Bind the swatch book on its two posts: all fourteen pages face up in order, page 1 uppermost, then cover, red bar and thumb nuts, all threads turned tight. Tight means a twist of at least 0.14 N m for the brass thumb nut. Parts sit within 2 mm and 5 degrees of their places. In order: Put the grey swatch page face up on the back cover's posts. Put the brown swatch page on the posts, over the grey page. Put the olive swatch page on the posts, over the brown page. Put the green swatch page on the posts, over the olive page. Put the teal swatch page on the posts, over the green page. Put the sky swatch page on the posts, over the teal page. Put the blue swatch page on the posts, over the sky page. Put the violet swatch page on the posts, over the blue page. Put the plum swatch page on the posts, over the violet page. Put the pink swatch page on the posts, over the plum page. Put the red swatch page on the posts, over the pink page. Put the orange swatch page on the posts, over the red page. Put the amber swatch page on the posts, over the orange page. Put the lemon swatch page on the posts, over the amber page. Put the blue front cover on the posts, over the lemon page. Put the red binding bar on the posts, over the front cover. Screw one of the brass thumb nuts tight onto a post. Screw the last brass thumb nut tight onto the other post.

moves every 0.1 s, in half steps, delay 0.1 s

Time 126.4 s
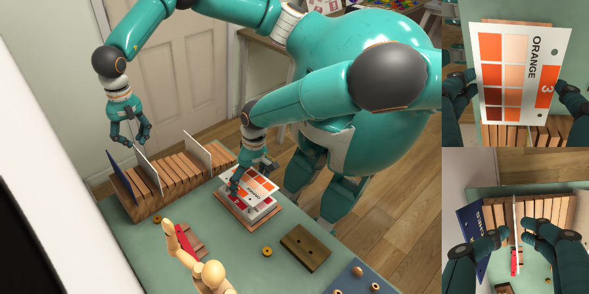C543 R439625392501600500579500562014t500484645i512515646m488515646e474546454 L520653376499600498423499436101t500561646i512443646m488443647e557546333

L501522502
R500500500 L500510500
hold
hold
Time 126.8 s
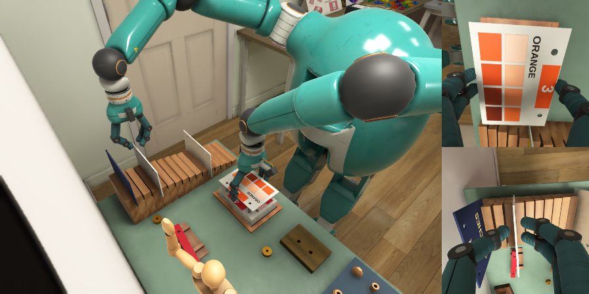C543 R439626392501600500579500562014t500484645i512515646m488515646e474547454 L520657376500600498423499436101t500561646i512443646m488443647e555550333

hold
R500508500498500501500 L500502500502500503500
R501516502 L500506500503500505500
R501522502 L502510499
R500522500 L500512500502502503500
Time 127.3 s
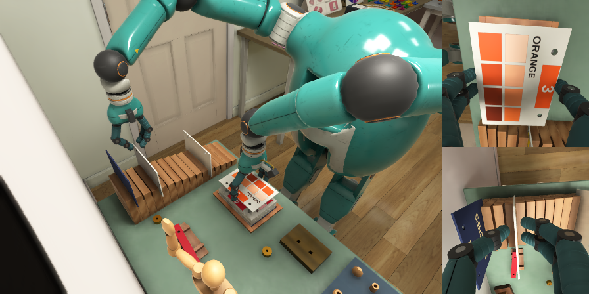C543 R439628392500600499579500562014t500484645i512515646m488515646e473548454 L520658376498600500423499436101t500561646i512443646m488443647e556550332

R500520500 L500512500
R500514500 L500512500
L500510500
R500502500 L500508500
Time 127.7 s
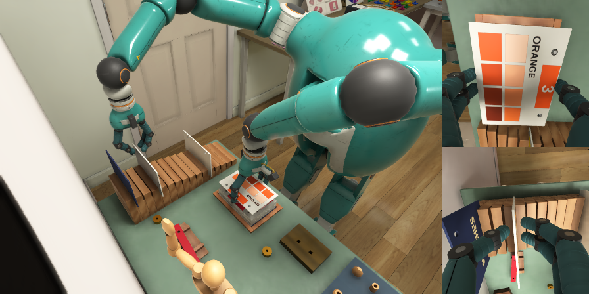C543 R439632392500600499579500562014t500484645i512515646m488515646e473549454 L520661376497600501423498437101t500561646i512443646m488443647e555552332

hold
hold
hold
Rt500504500i500496500m500495500 L500512500
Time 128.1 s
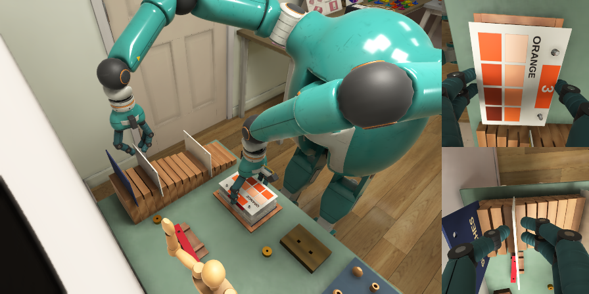C543 R439632392500600499579500562014t500484645i512515646m488515646e473549454 L520661376497600501423498437101t500561646i512443646m488443647e555552332

L500522500
L500524500e491512509
Rt500504500i500496500m500495500 L500518500
Rm500495500 L500510500
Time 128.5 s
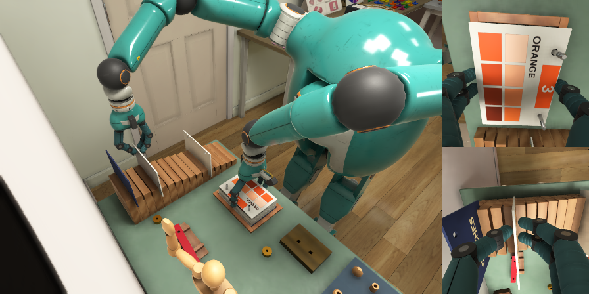C543 R439632392500600499579500562006t500488645i512511646m488511646e473549454 L520666376497600501422498437101t500561646i512443646m488443647e554554333

Rt500504500i500496500m500495500
Rt500504501i500496501m500495500
Rt500499500m500500499
R500500500t500501500i500498500m500498499 Lt500496500i500504501m500503500
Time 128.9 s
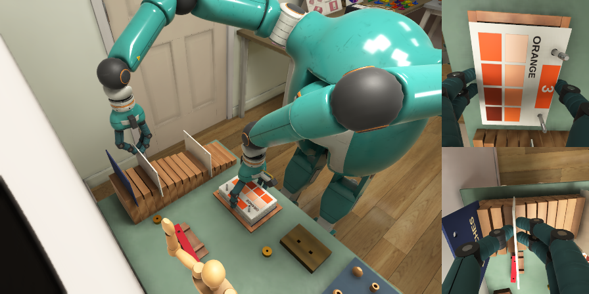C543 R439632392500600499579500562000t500490646i512508647m488507647e473549454 L520666376497600501423498437101t500561646i512443646m488443647e554555333

R500494500t500510495i500493496m500491496 Lt500499500i500501500m500501500
R502484499t500521489i500487493m500484493 Lt500501500i500499500m500499500
R504464495t500527483i500481489m500479489 Lt500502500i500498500m500498500
R507446490t500526484i500482490m500479489 L500496500t500503500i500496500m500496500
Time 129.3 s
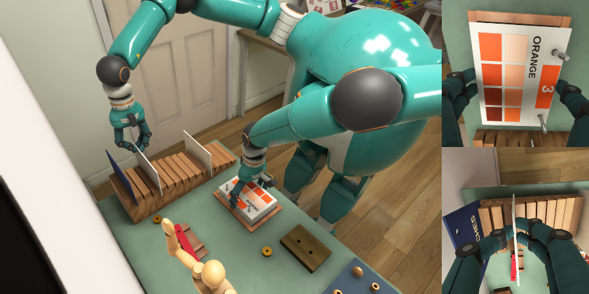C543 R439628391500600499579500562000t500492645i512506646m488506646e473547454 L520666376497600501423498437104t500563645i512442646m488442647e553555333

R517428478t500525485e515462494 L500486500t500504500i500495500m500495500
R525418470 L498474501498500504500t500506500i500490500m500491500
R532418465502502499500 L497460502494502509500t500504500
R539430465504502495500 L496450505489504515500i500495500
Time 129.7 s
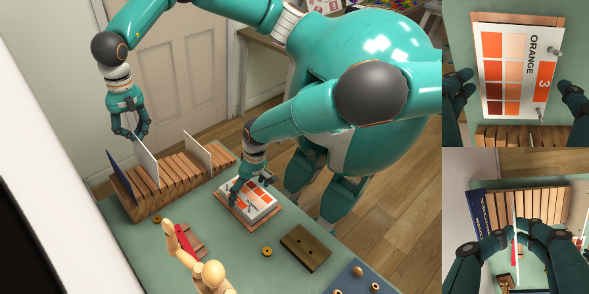C543 R444611386500600499579500561000t500492645i512506646m488506646e477540451 L520661376494600499422495437119t500569645i512433646m488434647e554550334

R547458474508504487500 L494444509483504522500
R556490485514506478500 L493442510481504526500
R560512492517506473500 L493442510480506527500
R564524494518506470500 L491442509478506528500
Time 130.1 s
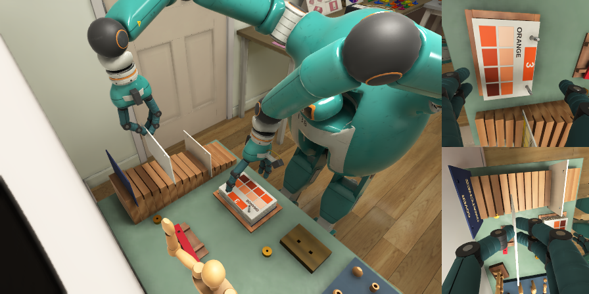C543 R456607382515599508580483558000t500492645i512506646m488506646e478539444 L518648378475596486423472442120t500569645i512432646m488432647e556536343

R568528496520508469500 L491442511480506527500
R568530496520508469500 L491442511481506528500e512454551
R568530496520508469500 L489446508479506529500
R566530497520508469500 L485450503478506528500
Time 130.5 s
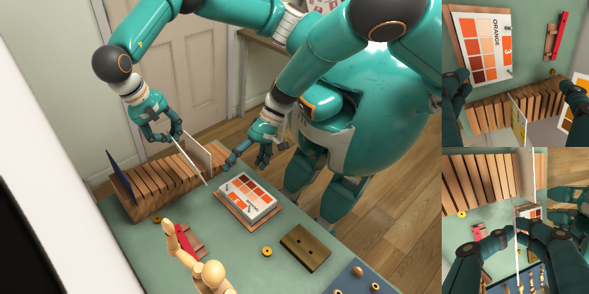C543 R470612381535592519577460550000t500492645i512506646m488506646e478544438 L516637380457587475428451451120t500569645i512432646m488432647e558528351

R564528496518508470500 L475462496480506527500
R558526495517508473500 L463474489481506528500
R544520496512506479500 L457484481480506527500
R529512499508504487500 L456490480481506526500
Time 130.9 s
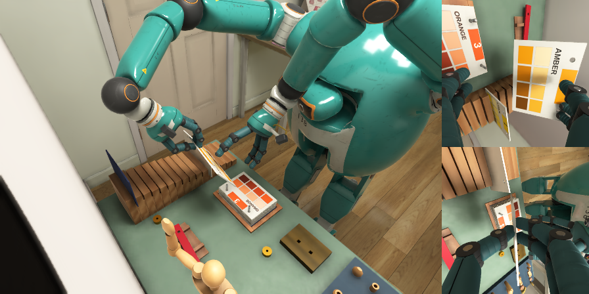C543 R483618380555579528569439539000t500492645i512506646m488506646e478552431 L509629378439571466439430463120t500569645i512432646m488432647e558524359

R513504501504502492500 L467494484488504518500e487520499
L481496491493502510500e490520485
L491498494
L497500500498500501500
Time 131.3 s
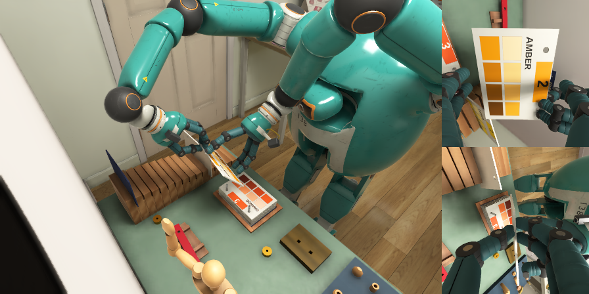C543 R486619380559575529566434537000t500492645i512506646m488506646e478555430 L503627375431561462447421471120t500569645i512432646m488432647e556528360

R500498500
hold
L499502498t500495501i500506501m500504500
L490510497504498502500t500494501
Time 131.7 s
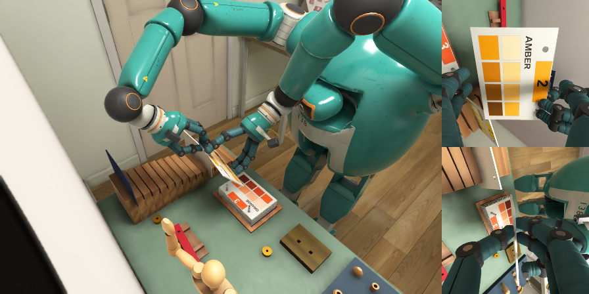C543 R486619380559575529566434537000t500492645i512506646m488506646e478555430 L502627375430560461447420471120t500569645i512432646m488432647e555529360

L484518494505496504500t500494500i500506500m500504500
L488514496504496502500i500505500m500504500
Li500504500m500504500
Lt500499500i500505500m500504500
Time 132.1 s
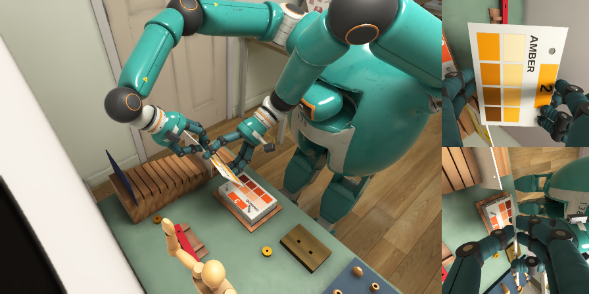C543 R486619380559575529566434537000t500492645i512506646m488506646e478555430 L500630374430560461449420467107t500563645i512440647m488438647e554532358

Lt500498500i500505500m500504500
Lt500497500i500505500m500504500
Lt500496500i500499500m500504500
Lt500501500i500499500m500504500
L500500500t500498501i500503501m500501500
Lt500495501i500506501m500503501
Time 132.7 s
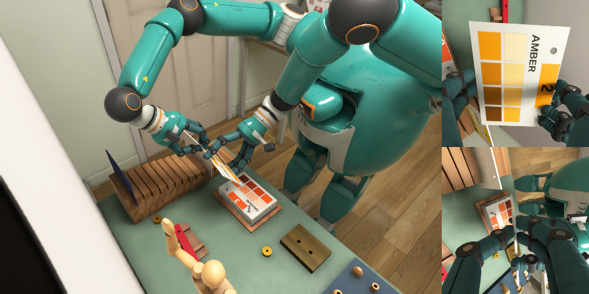C543 R486619380559575529566434537000t500492645i512506646m488506646e478555430 L500630374430560461449420467103t500562646i512442647m488442647e554532358

Lt500494501
Lt500494501m500504501
Li500505500
hold
Lm500504500
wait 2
Rt500513494i500490495m500489495
Rt500501500i500499500m500499500
Rt500498500i500501500m500501500
Rt500497500i500503500m500503500
R494494499t500497499i500504499m500504499 L502502499
